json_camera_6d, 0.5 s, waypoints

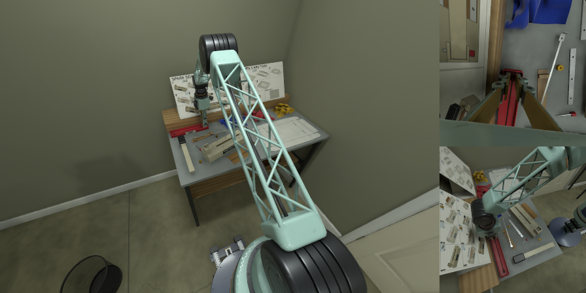R -122 -181 1237, 2 70 71, 37 65 -66, 15. Camera 792, 0 -70 -71
{"arm": {"position": [-0.122, -0.181, 1.237], "rotation": [0.928, -0.276, 0.250, 0.372, 0.654, -0.659], "gripper": 0.015}}

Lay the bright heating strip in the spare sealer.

{"arm": {"position": [-0.119, -0.209, 1.207], "rotation": [0.928, -0.276, 0.250, 0.372, 0.656, -0.657], "gripper": 0.026}}
